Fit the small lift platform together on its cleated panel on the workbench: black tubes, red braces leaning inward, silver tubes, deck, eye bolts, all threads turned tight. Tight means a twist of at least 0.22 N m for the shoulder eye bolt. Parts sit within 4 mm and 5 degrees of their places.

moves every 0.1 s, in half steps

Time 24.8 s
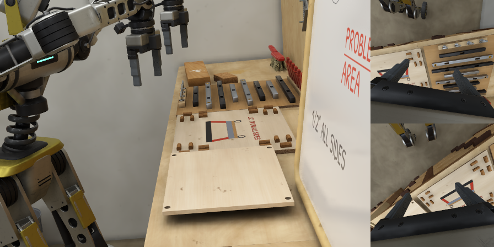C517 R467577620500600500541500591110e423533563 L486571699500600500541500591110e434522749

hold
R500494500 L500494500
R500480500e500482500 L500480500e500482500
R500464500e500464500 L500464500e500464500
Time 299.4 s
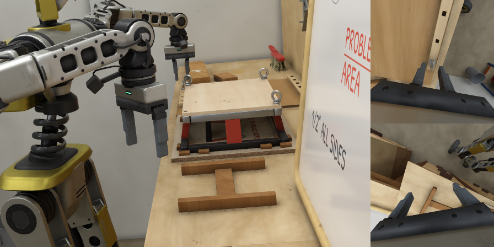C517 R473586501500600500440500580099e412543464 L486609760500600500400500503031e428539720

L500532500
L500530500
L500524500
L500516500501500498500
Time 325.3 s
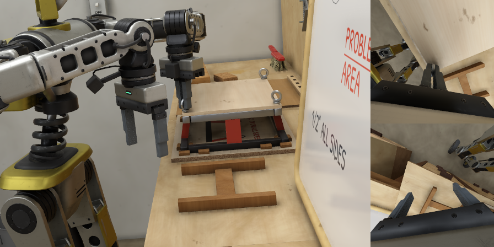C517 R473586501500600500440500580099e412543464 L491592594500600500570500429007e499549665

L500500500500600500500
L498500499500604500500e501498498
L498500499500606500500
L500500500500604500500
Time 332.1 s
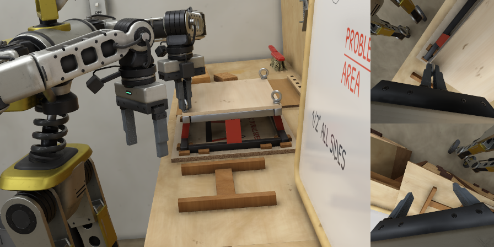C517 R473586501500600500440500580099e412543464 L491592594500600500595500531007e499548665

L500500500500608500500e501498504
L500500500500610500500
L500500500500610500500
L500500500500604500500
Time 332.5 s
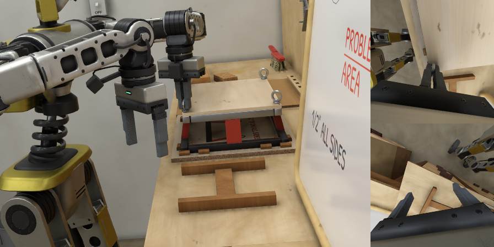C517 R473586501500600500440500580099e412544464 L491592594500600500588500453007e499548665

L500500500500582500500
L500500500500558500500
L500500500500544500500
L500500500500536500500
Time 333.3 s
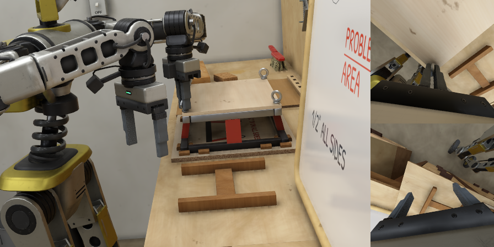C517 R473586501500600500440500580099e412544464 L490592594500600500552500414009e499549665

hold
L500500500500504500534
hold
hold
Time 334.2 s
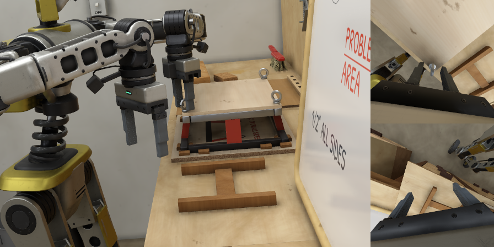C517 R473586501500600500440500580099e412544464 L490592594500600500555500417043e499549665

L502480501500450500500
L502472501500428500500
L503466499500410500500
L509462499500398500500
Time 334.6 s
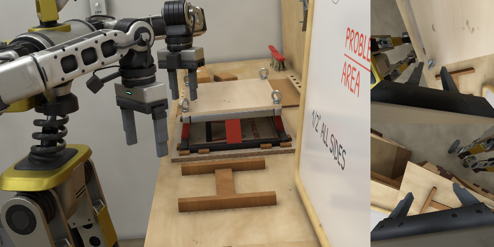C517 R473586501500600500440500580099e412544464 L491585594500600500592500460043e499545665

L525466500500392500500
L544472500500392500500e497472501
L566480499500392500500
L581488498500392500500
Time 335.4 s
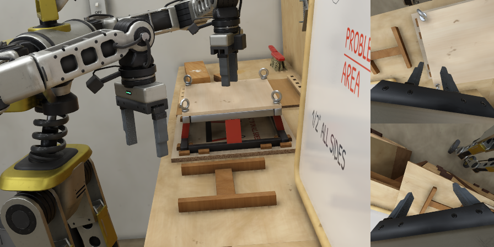C517 R473586501500600500440500580099e412543464 L523578594499600500534500594043e500539661

L596494496501392498500
L594494498499392497500
L587500498499392497500
L579506497501394498500
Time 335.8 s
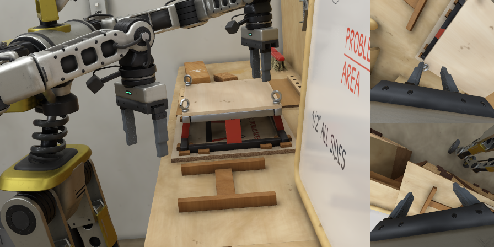C517 R473586501500600500440500580099e412544464 L543578593500600500455500589043e501537652

L558518496501394498500
L537528498501392498500e502506475
L520540498500392500500e502510488
L507544498500394500500
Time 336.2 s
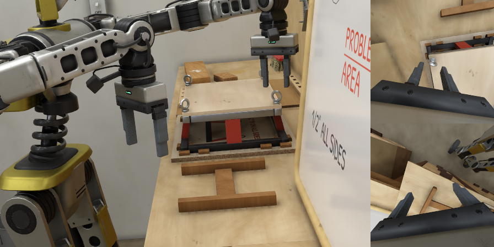C517 R473586501500600500440500580099e412543464 L550584593499600500404499529043e501538645

L501544498501404498500
L500536500499418497500
L500526500498440499500
L500516500500462500500
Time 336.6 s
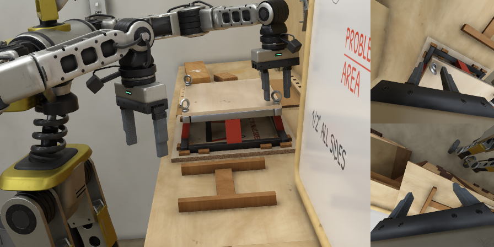C517 R473586501500600500440500580099e412543464 L550591593500600499403500476043e502543647

L500506500500482500500
L500502500
hold
hold
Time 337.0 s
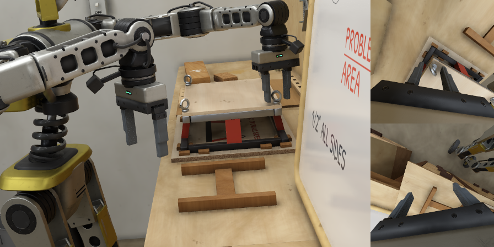C517 R473586501500600500440500580099e412543464 L550592593500600499404500471043e502543647

L496500499502500501492
L497502497502500501460
L499500497500502500465
hold
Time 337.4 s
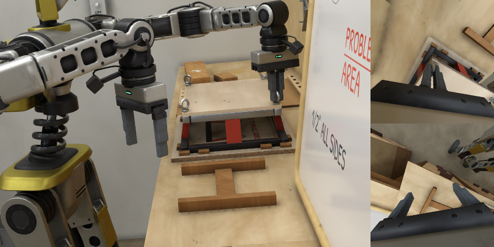C517 R473586501500600500440500580099e412543464 L550592593500600500404500472007e502543646

L500500500500500500500
L500500500500506500500
L500500500500544500500e500494500
L500500500500586500500
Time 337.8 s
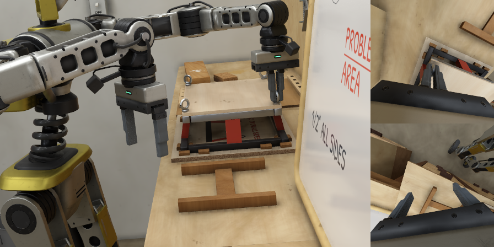C517 R473586501500600500440500580099e412543464 L550592593500600500400500494007e502543646

L500500500500604500500
L500500500500608500500
L500500500500608500500e499498502
L500500500500608500500
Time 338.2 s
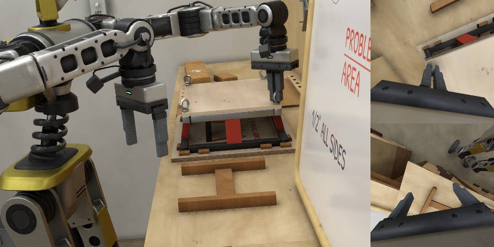C517 R473586501500600500440500580099e412543464 L549592593500600500426500568007e502543646

L500500500500608500500
L500500500500608500500
L500500500500608500500e499498502
L500500500500608500500
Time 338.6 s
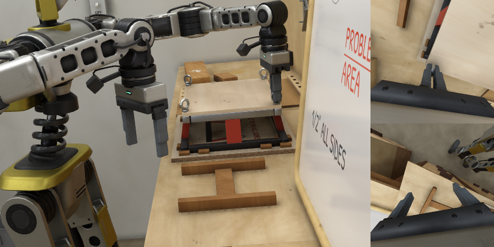C517 R473586501500600500440500580099e412543464 L549592593500600500498500600007e502543647

L501500498500608500500
L501500498500610500500e501498496
L501500498500610500500
L501500498500608500500
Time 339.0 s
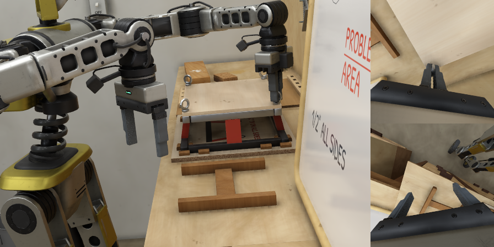C517 R473586501500600500440500580099e412543464 L549592593500600500571500570007e502543647

L501500498500608500500
L501500498500604500500e501496496
L501500498500582500500
L501500498500558500500
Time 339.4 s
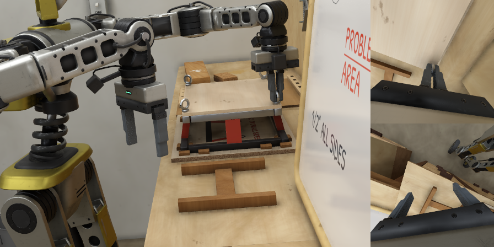C517 R473586501500600500440500580099e412543464 L550592593500600500599500511007e502543647

L499500497500544500500
L499500497500538500500
L499500497500532500500
L499500497500524500500
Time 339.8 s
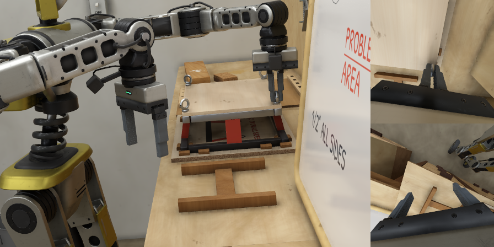C517 R473586501500600500440500580099e412543464 L550592593500600500599500488009e502543647

L499500497500514500500
L501500498500508500500
hold
hold
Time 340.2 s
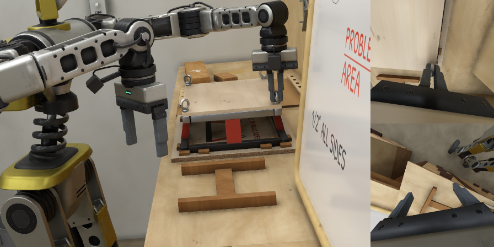C517 R473586501500600500440500580099e412543464 L550592593500600500599500484009e502543646

L500500500500502500534
hold
hold
L500500500
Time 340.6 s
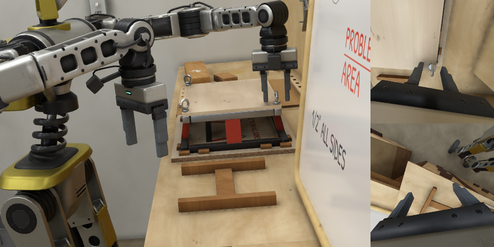C517 R473586501500600500440500580099e412543464 L549592593500600500599500483043e502543646

hold
hold
L500496500500488500500
L499488502500474500500
L501476504500452500500
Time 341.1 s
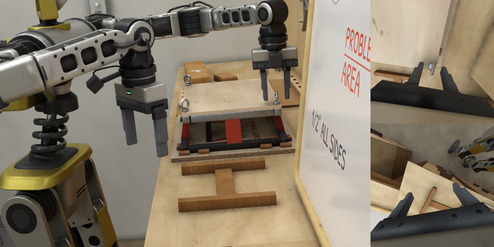C517 R473586501500600500440500580099e412543464 L549590593500600500600500497043e502543646

L501470511500428500500e497478509
L502468530500410500500
L501468553500398500500
L503474579500392500500
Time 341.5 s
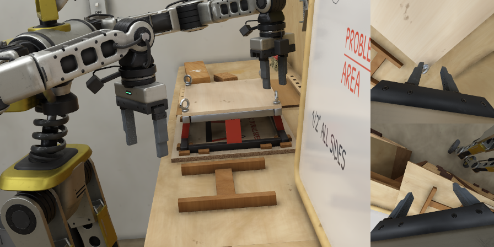C517 R473586501500600500440500580099e412543464 L550584601500600500579500561043e501539652

L503482598500392500500
L503488609500392500500e483494583
L502490613500392500500e476492583
L502490613499392502500e472496577
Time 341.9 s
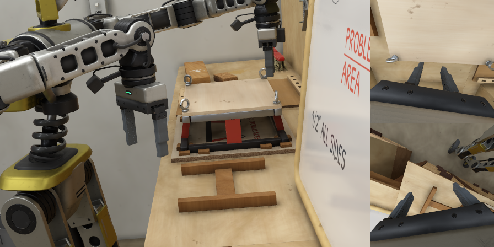C517 R473586501500600500440500580099e412543464 L550581625501600500510500600043e497538670

L502490613499392502500e470500570
L504490613500392500500e473498561
L504490613502392501500e471498554
L503492611502392501500e468500551
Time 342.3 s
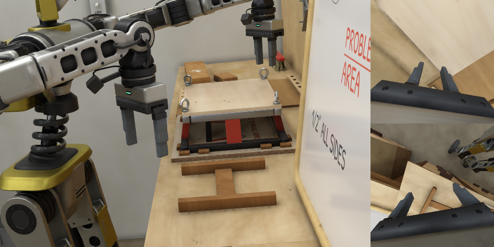C517 R473586501500600500440500580099e412543464 L551579650500600500434500575043e491538684

L504494602500392500500e473500542
L503506585500392500500e476504534
L502520564500392500500e483508524
L502534537500392500500
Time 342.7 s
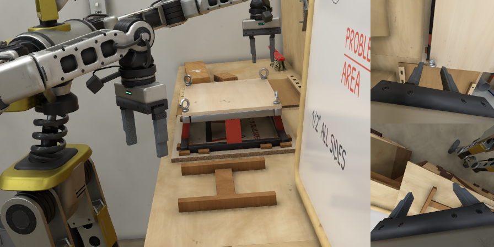C517 R473586501500600500440500580099e412543464 L552581667500600500400500504043e486539691

L501544517502394501500
L500546506502404501500
L499542502501418498500
L500530500501440498500
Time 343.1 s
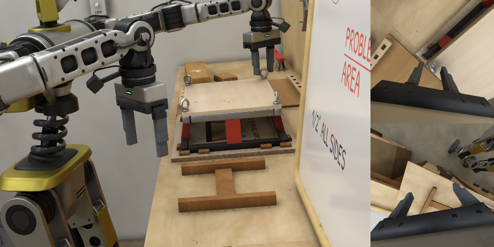C517 R473586501500600500440500580099e412544464 L552590668500600500419500441043e485543693

L501518498500462500500
L501508498500482500500
hold
hold
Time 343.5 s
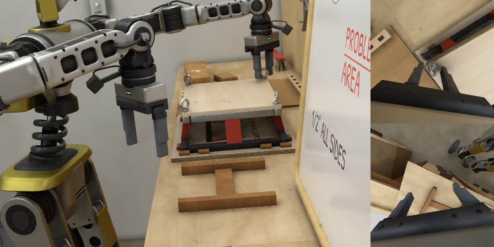C517 R473586501500600500440500580099e412544464 L552592668500600500427500432043e485544693

L499500502500500500492
L499500502500500500460
L500500500500500500463
hold
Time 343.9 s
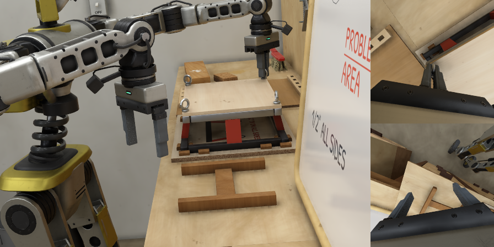C517 R473586501500600500440500580099e412544464 L552592668500600500427500431007e484544693

hold
L500500500500508500500
L500500500500544500500e500492500
L500500500500584500500
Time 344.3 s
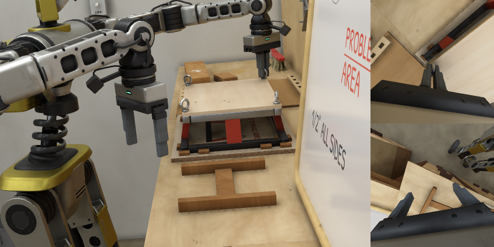C517 R473586501500600500440500580099e412544464 L552592668500600500414500449007e484543693

L500500500500604500500
L500500500500608500500
L500500500500608500500
L500500500500608500500e500496500
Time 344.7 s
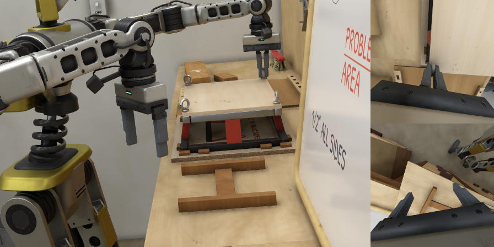C517 R473586501500600500440500580099e412543464 L551592668500600500404500527007e484544693

L500500500500610500500
L502500501500610500500
L502500501500608500500
L500500500500608500500
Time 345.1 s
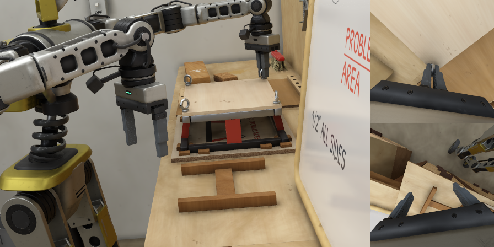C517 R473586501500600500440500580099e412543464 L551592668500600500445500583007e484544693

L500500500500608500500e500496500
L500500500500608500500
L500500500500608500500
L500500500500608500500
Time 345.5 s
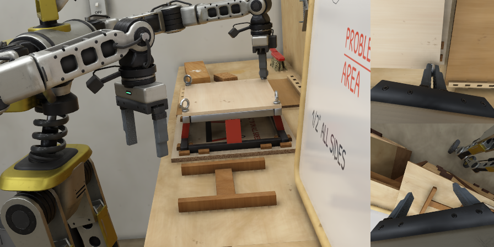C517 R473586501500600500440500580099e412544464 L551592668500600500532500595007e484544694

L500500500500608500500e500496500
L500500500500604500500
L500500500500582500500
L501500498500558500500
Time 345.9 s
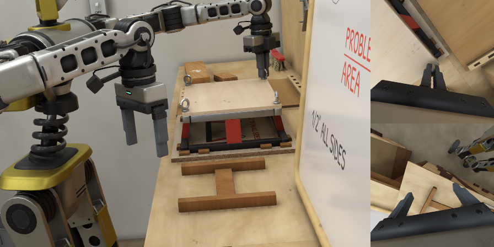C517 R473586501500600500440500580099e412543464 L552592668500600500581500559007e484544694

L501500498500544500500
L500500500500538500500
L500500500500532500500
L500500500500524500500
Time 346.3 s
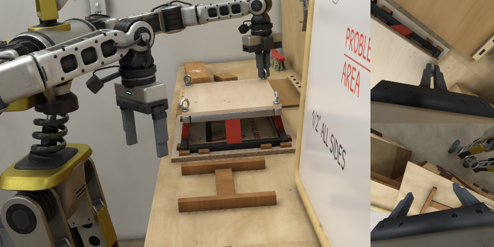C517 R473586501500600500440500580099e412543464 L552592668500600500594500533009e484544693

L500500500500514500500
L500500500500508500500
hold
hold
